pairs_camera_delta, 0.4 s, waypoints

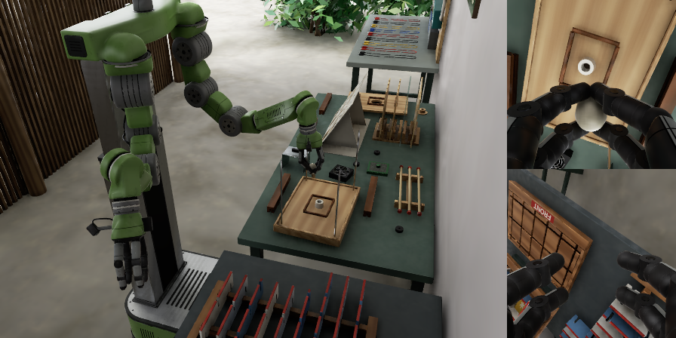R -269 248 1000, 12 99 -4, -10 5 99, 46, tips 18 -31 146, 18 31 147, -18 31 147, -18 -31 147. L 219 -5 1647, 17 86 48, -98 8 20, 0, tips 19 5 147, 18 -8 147, -18 -7 147, -18 7 146. Base. Camera 1085, -4 -84 -54

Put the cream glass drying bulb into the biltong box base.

R: position x=+0 y=+1 z=+0 grip=+1 index index_x=+0 index_y=+0 index_z=+0 middle middle_x=+0 middle_y=+0 middle_z=+0 ring ring_x=+0 ring_y=+0 ring_z=+0 | L: position x=+31 y=+66 z=+27 rotation rx=+2.9 ry=-4.2 rz=+5.7 thumb thumb_x=-1 thumb_y=-6 thumb_z=-3 index index_x=+0 index_y=+9 index_z=-4 middle middle_x=+0 middle_y=+7 middle_z=-3 ring ring_x=+0 ring_y=-7 ring_z=-3 | base forward=+0 left=+1 turn_left=+0.0
